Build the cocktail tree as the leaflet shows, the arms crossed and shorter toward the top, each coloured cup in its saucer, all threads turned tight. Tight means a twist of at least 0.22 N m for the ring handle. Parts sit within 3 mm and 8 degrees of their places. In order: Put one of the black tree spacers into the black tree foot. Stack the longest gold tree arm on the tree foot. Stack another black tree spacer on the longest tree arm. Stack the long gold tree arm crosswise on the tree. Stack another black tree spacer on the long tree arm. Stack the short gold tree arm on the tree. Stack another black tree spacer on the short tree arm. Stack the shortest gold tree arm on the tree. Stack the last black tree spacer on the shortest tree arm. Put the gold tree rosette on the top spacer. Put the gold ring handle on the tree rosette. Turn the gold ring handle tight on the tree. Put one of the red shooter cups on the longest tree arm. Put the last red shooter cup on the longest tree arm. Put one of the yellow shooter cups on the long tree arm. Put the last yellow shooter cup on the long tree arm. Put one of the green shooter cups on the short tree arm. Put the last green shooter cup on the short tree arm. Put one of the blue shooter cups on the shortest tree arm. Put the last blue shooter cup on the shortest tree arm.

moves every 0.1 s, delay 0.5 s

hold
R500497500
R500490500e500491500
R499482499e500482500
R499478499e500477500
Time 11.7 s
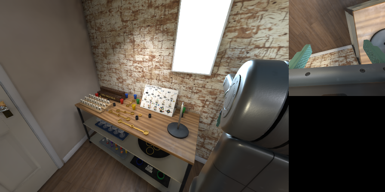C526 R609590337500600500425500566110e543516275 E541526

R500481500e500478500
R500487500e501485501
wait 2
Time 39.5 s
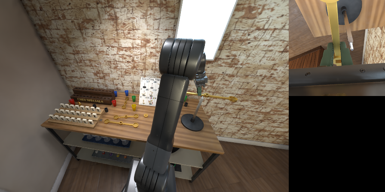C535 R597595388529595492525501597013e527519320 E509536

R504502518500500499500
R505504521
R503510516
R502517509
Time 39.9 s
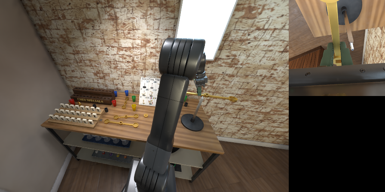C535 R597595389529595492525500597013e528519320 E509536

R500519503
R499518500
R499516499
R499516498
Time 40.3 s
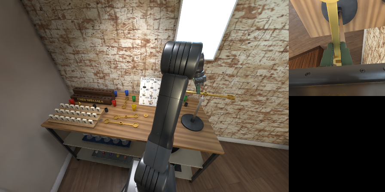C535 R599597396530595492525501597013e530522327 E509536

R499518498
R499522499
R499531499
R500538499
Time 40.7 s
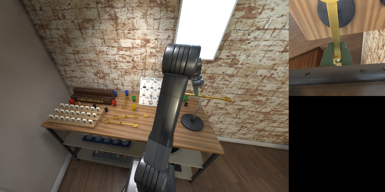C535 R599605397530595492525500597013e531523330 E509536

R500542499
R499543499
R499544499
R499543499
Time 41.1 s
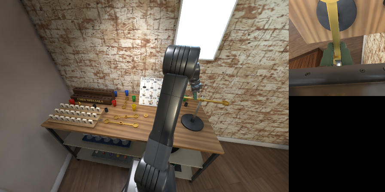C535 R599617397530595492525500597013e533525333 E509536

R499542499
R499542498
R499537499
R499529499
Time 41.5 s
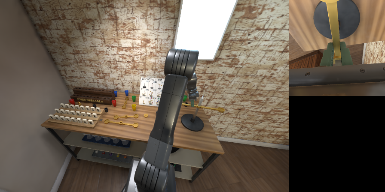C535 R599636397530595492525501597013e536530340 E509536

R499520499
R500512499501500500516
R500505499
hold
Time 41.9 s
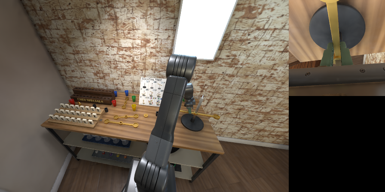C535 R599652397530595492525500597013e540537348 E509536

R499499499
hold
hold
hold
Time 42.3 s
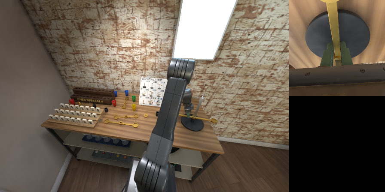C535 R599661397530595493525500597013e542539351 E509536

R497495500
R493490501
R486483503
R481478504500500500521
R474478506500499502500
R466483508501498505500
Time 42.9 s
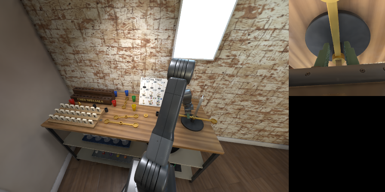C535 R599661397530595492525500597029e541539351 E509536

R458491511502499509500
R452499513503499512500
R449506515503499512500
R449511515502499511500
